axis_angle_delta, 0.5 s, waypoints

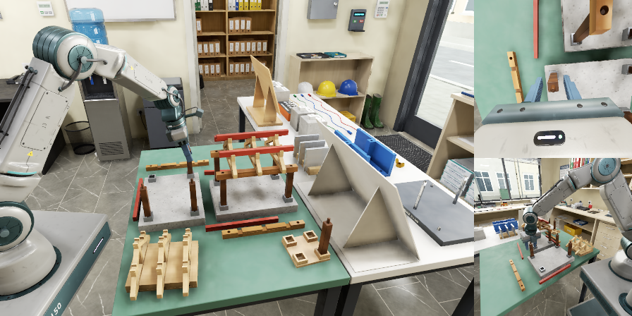R 368 473 123, 24 7 -97, 26 -97 0, 42. Base. Camera 606 -452 637, -6 87 -49, 100 7 0

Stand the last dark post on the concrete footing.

position: 0.3 -1.2 4.9; rotation: 0.19 0.30 -0.93 0.1
base: 0.0 0.0 0.0
